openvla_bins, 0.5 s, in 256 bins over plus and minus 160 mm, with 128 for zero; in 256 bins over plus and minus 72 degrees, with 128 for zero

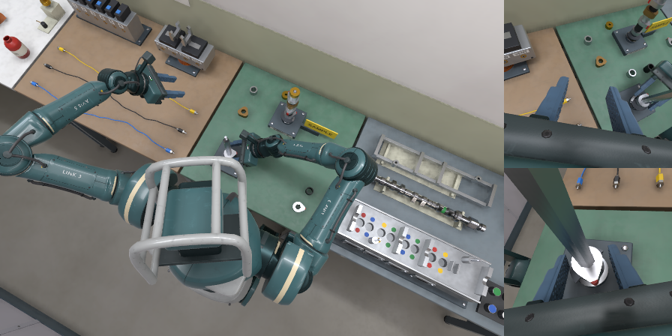R -82 -57 1142, -78 7 62, 13 -95 27, 52. L -241 -259 981, 61 -14 78, 48 84 -23, 51. Base. Camera 1162, 0 -27 -96

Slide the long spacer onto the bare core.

155 127 114 128 129 131 126 128 128 128 128 128 128 117 128 128 128
